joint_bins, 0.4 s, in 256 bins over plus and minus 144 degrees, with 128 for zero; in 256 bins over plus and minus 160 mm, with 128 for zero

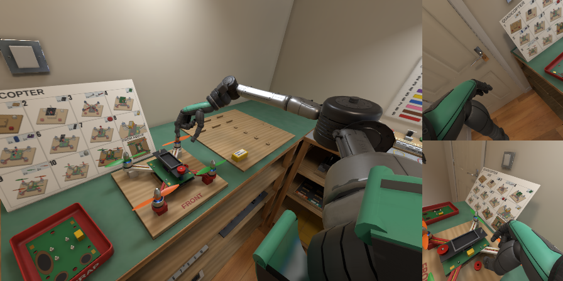R joints 121 75 -118 75 143 -66 -37, 525 -391 998, -16 42 -89, 85 52 9, 22, tips 15 21 124, 15 73 125, 6 44 75, -10 40 66, -21 39 59. L joints 52 75 -14 130 74 -94 42, 432 286 1085, 1 0 -100, -100 1 -1, 96, tips 15 12 123, 21 -106 124, 4 -106 125, -13 -107 122, -28 -104 102. Torso joints 230. Base. Head -46 26. Camera 128 -66 1303, 56 -64 -52, -71 -70 10

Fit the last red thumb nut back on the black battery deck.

126 137 128 134 129 138 145 60 128 128 128 128 128 128 128 128 128 128 128 128 128 128 128 128 128 128 128 128 128 128 255 128 128 128 128 128 128 128 128 128 128 128 128 128 128 128 128 128 128 128 128 128
